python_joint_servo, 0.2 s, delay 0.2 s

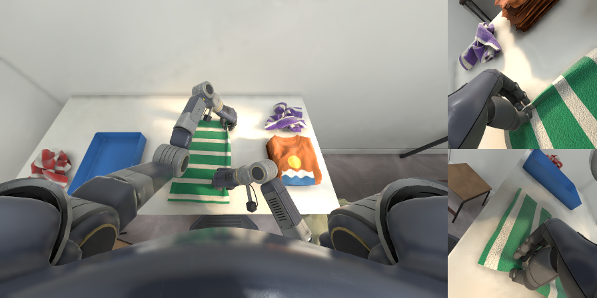R joints -17 -16 -9 116 34 -79 -61, 245 11 17, 1 9 -100, 8 99 9, 16, tips 14 19 124, 21 48 125, 4 51 126, -13 51 122, -28 51 110. L joints -13 49 -4 41 -143 83 99, 553 -21 16, 1 5 -100, 8 100 5, 4, tips 15 -36 125, 21 -56 126, 4 -53 126, -13 -51 122, -28 -51 110. Torso joints 604. Base. Head 0 62. Camera 94 -1 646, 47 0 -88, 0 -100 0
right.servo_j([-0.294, -0.279, -0.153, 2.023, 0.593, -1.374, -1.067])
right.gripper.move(0.016)
right.move_thumb(0.014, 0.019, 0.124)
right.move_index(0.021, 0.048, 0.125)
right.move_middle(0.004, 0.051, 0.126)
right.move_ring(-0.013, 0.051, 0.122)
right.move_little(-0.028, 0.051, 0.110)
left.servo_j([-0.224, 0.848, -0.075, 0.717, -2.494, 1.451, 1.726])
left.gripper.move(0.004)
left.move_thumb(0.015, -0.036, 0.125)
left.move_index(0.021, -0.056, 0.126)
left.move_middle(0.004, -0.053, 0.126)
left.move_ring(-0.013, -0.051, 0.122)
left.move_little(-0.028, -0.051, 0.110)
torso.move(0.604)
base.move(0.000, 0.000, 0.000)
head.move(-0.001, 1.081)

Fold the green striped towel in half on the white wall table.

right.servo_j([-0.291, -0.283, -0.149, 2.004, 0.607, -1.359, -1.084])
right.gripper.move(0.000)
right.move_thumb(0.018, 0.058, 0.112)
right.move_index(0.019, 0.030, 0.116)
right.move_middle(0.005, 0.040, 0.121)
right.move_ring(-0.013, 0.048, 0.122)
right.move_little(-0.027, 0.049, 0.109)
left.servo_j([-0.223, 0.848, -0.074, 0.704, -2.493, 1.445, 1.719])
left.gripper.move(0.000)
left.move_thumb(0.015, -0.041, 0.124)
left.move_index(0.021, -0.049, 0.125)
left.move_middle(0.004, -0.046, 0.125)
left.move_ring(-0.013, -0.047, 0.122)
left.move_little(-0.028, -0.049, 0.109)
torso.move(0.603)
